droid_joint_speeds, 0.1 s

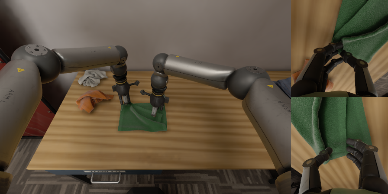R joints 82 16 -92 78 -84 -7 173, 558 -60 838, -1 0 -100, 93 -36 -1, 37, tips 0 -28 145, 23 26 147, 0 27 146, -23 27 146. L joints 94 12 -117 62 -69 20 159, 623 121 841, -8 -3 -100, -95 -29 9, 3, tips 0 10 145, 23 -1 145, 0 -11 149, -23 6 143. Torso joints 720. Base. Head 0 49. Camera 135 0 1444, 66 0 -75, 0 -100 0

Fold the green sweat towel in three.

[0.00, 0.00, 0.00, 0.00, 0.00, 0.00, 0.00, 0.70, 0.000, 0.000, 0.000, 0.000, 0.000, 0.000, 0.000, 0.000, 0.000, 0.000, 0.000, 0.000, 0.00, 0.00, 0.00, 0.00, 0.00, 0.00, 0.00, 1.00, 0.000, 0.000, 0.000, 0.000, 0.000, 0.000, 0.000, 0.000, 0.000, 0.000, 0.000, 0.000, 0.000, 0.000, 0.000, 0.00, 0.00, 0.00]
